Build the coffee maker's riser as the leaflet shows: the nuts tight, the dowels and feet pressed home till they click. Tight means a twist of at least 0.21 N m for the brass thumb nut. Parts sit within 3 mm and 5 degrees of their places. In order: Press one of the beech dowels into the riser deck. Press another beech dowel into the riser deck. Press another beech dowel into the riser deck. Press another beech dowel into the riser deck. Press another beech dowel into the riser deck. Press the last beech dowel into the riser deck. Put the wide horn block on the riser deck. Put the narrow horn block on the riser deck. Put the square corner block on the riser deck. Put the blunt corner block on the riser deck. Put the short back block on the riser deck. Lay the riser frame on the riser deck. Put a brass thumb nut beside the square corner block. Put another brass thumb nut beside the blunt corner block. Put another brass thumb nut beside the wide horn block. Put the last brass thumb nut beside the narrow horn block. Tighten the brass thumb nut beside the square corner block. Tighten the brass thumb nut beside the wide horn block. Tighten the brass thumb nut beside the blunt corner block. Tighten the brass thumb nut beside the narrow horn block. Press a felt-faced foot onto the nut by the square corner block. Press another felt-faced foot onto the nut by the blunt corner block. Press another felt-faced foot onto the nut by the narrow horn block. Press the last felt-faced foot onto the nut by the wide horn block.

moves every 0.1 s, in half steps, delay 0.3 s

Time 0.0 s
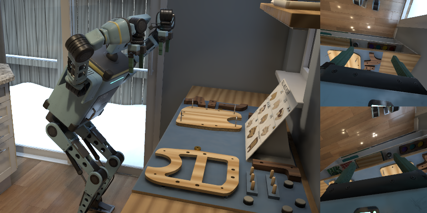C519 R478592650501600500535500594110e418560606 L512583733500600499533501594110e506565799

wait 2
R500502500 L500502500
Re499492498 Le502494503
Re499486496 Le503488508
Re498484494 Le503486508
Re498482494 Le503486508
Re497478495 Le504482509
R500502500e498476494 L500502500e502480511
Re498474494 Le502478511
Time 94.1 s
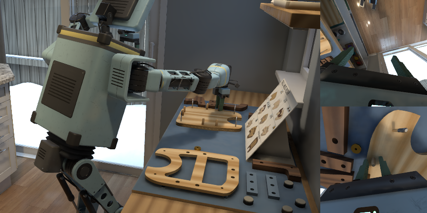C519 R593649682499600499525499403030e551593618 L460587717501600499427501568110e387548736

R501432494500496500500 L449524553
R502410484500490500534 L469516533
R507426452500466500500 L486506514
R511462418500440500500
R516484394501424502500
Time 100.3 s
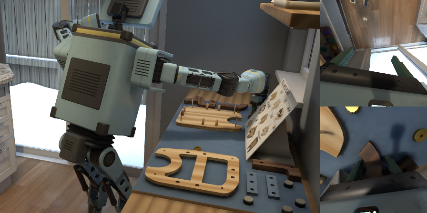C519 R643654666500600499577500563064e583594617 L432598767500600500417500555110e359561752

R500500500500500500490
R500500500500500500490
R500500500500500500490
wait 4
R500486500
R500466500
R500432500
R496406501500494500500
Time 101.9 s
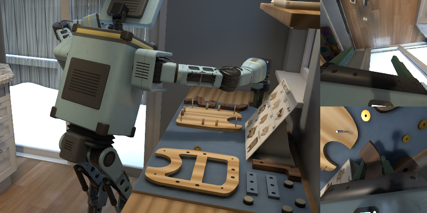C519 R639634667500600500569500572042e584588615 L432598767500600500417500555110e359561752

R405502508499406503500
R411504489498406501500
R418502470500408500500
R428502457501416502500
R440504453499426503500
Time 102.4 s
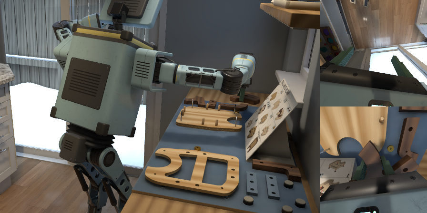C519 R615630670501600499494501600042e584587602 L432598767500600500417500555110e359561752

R462516468498452501500
R481522486500478500500
R493518497500492500500
hold
hold
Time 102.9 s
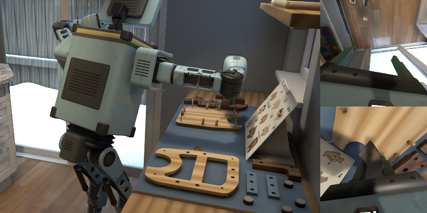C519 R600632661501600499436502577042e582586588 L432598767500600500417500555110e359561752

hold
R500508500503500501500
R500516500
R499520498
R500520500
R500512500
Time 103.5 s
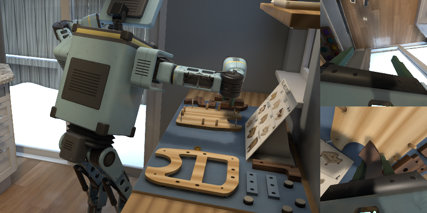C519 R600634661501600499435501576042e581587587 L432598767500600500417500555110e359561752

hold
hold
R498512501e500494500
R498526501
R501538502
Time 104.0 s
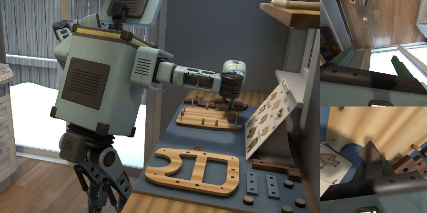C519 R600638660501600500435501576042e581587586 L432598767500600500417500555110e359561752

R500548500501500502500
R500538500
R500524500500500500518
R500510500
R500502500
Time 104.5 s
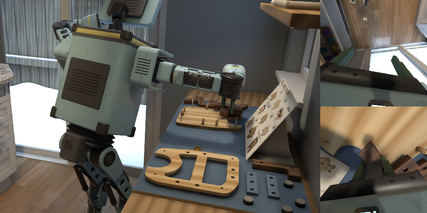C519 R600646660500600500435500576042e581588586 L432598767500600500417500555110e359560752

hold
hold
hold
R500486500
R500466500
R500436500
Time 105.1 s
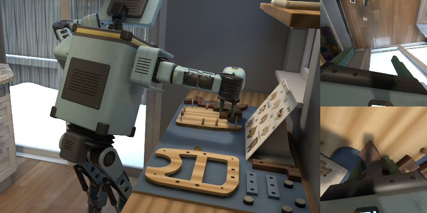C519 R600649660500600500435500576060e581589586 L432598767500600500417500555110e359560752

R496416505500502500504
R474428537500508500500
R452452573500514500500
R439478596500518500500
R433494602499520498500e513508599
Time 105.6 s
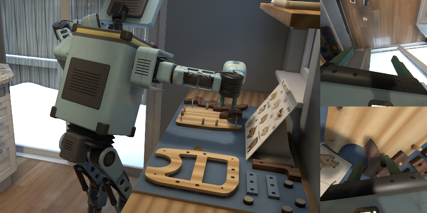C519 R599637661500600500435500576064e581587586 L432598767500600500417500555110e359560752

R432502603500522500500e506506604
R430502604500522500500e500508608
R430502604500522500500e491508609
R430504604500520500500
R433502605500520500500
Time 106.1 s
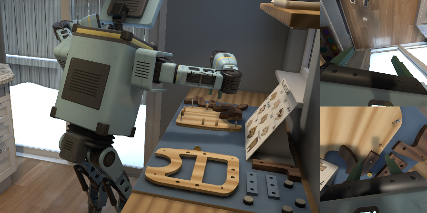C519 R583631685500600500449500586064e584588610 L432598767500600500417500555110e359561752

R433506602500520500500
R442518586503518501500
R454532569503514501500
R475538538502508499500
R493532512
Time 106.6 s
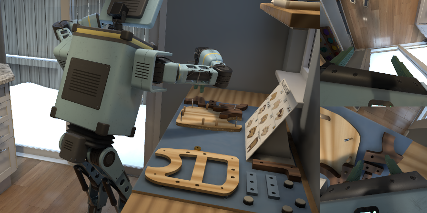C519 R565632714500600499467501594064e579590640 L432598767500600500417500555110e359561752

R500520500
hold
hold
hold
R500514500
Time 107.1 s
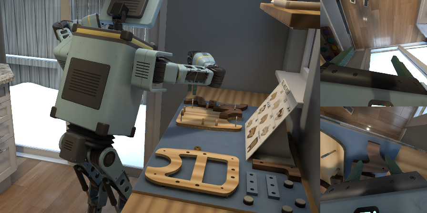C519 R558640723501600500474500596064e574594649 L432598767500600500417500555110e359561752

R500530500
R500546500
R501552502
R499548503501500502500
R498536501
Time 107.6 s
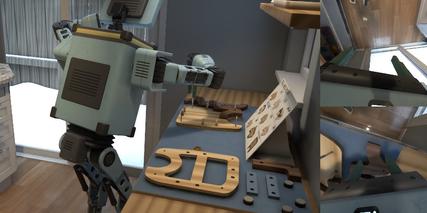C519 R558644723501600500474500596064e574595649 L432598767500600500417500555110e359561752

R500520500
hold
hold
R500500500500500500460
R500500500500500500460
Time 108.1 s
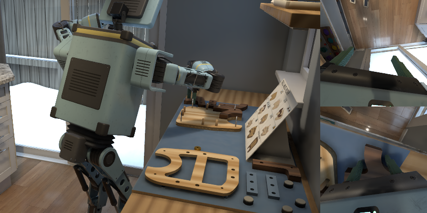C519 R558654723500600500473500596064e573600648 L432598767500600500417500555110e359561752

R500500500500500500460
R500500500500500500460
R500500500500500500490
R500500500500500500490
R500500500500500500490
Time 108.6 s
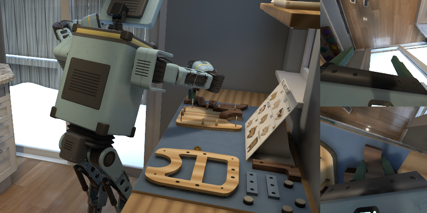C519 R558654723500600500473500596042e573600648 L432598767500600500417500555110e359561752

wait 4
R500486500
R500466500
R500434500
R503408493499504498500
R513406470499516498500
R527420439500532500500
R540454409499546503500
R548484391498556501500
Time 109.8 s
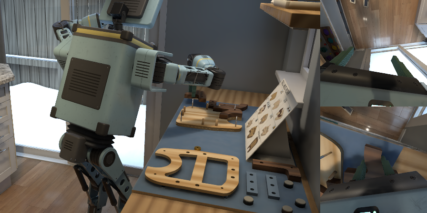C519 R559641723500600500475500597042e574595648 L432598767500600500417500555110e359561752

R552502384500562500500
R551502382500564500500
R550502380498564501500
R550502383498562501500
R551502385500562500500
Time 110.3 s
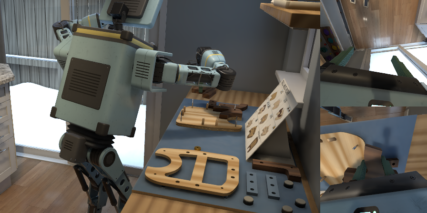C519 R569630699500600501518499598042e583591625 L432598767500600500417500555110e359561752

R551502385499562498500
R551500385497562499500
R549500386498562501500
R547500394500556500500
R542502407499548498500
